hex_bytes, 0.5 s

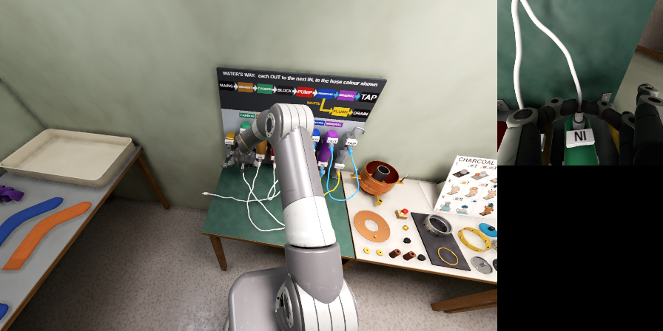R -29 840 757, -8 94 33, -98 -14 17, 3, tips 0 -15 158, 30 107 171, 0 11 159, -30 94 176. Base. Head -8 48. Camera 1712, 0 74 67, 100 0 0

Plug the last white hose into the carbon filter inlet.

7FC7F97FB800800800E5F80076E8218008817A78008C382980092475E7FD800803800800
